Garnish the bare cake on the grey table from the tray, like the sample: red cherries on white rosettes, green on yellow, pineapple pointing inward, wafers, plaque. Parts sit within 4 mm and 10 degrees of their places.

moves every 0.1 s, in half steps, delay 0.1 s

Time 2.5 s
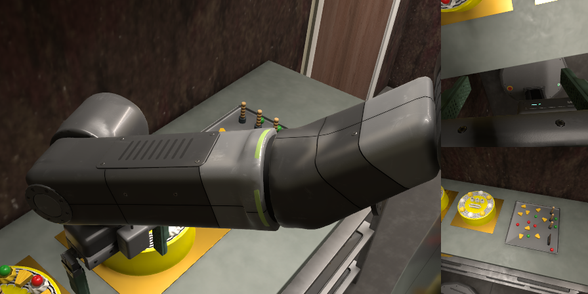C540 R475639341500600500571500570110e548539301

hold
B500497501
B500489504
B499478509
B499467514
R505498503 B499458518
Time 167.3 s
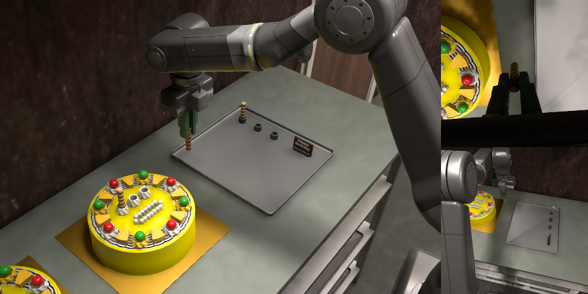C540 R486666448500600500564500577011e549567393

R440494418
R438496420
R440500421
R446506429
R456508442
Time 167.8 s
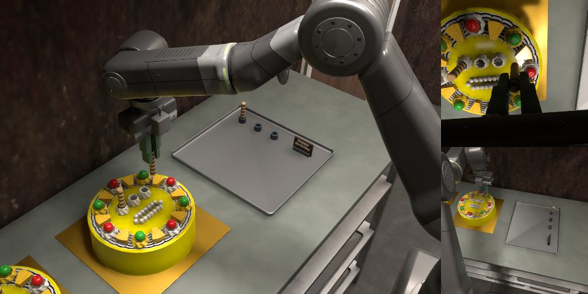C540 R470665428500600500564500577011e543569385

R471512461
R485514478
R495508490
hold
hold
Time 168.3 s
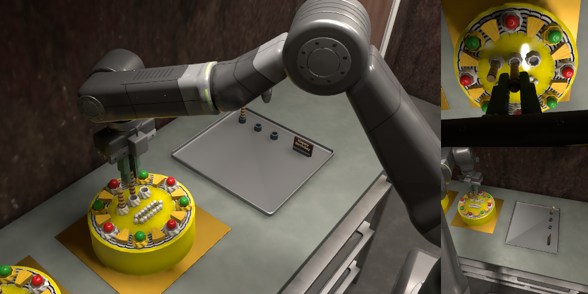C540 R463669418500600500564500577011e539572381

hold
hold
R501498501
R503498503
hold
R504498501
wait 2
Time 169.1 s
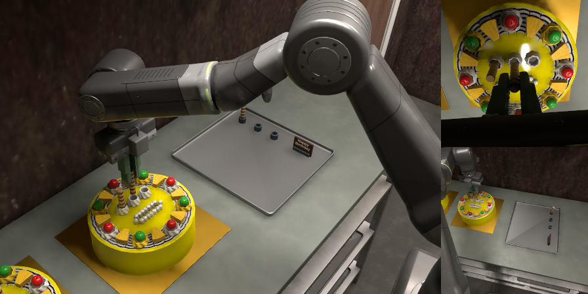C540 R463668419500600500564500577011e539572381

R501506499
R501514499
R501520499
R501520499
R501518499
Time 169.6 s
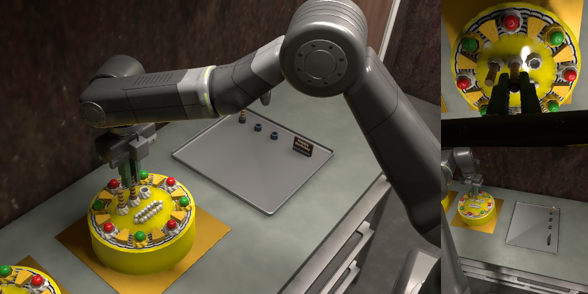C540 R463673418500600500564500577011e537573381

R503514500
R501510501
R501506501501500501500
hold
hold
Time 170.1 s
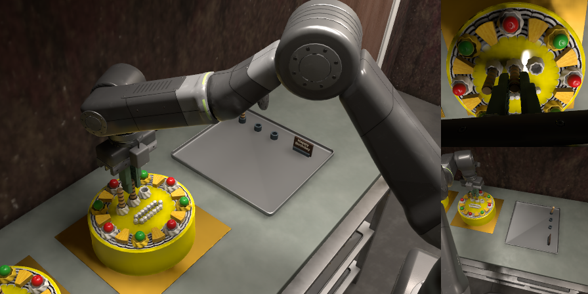C540 R463675419500600500564500577011e537574381

hold
R503498500500500500507
hold
hold
hold
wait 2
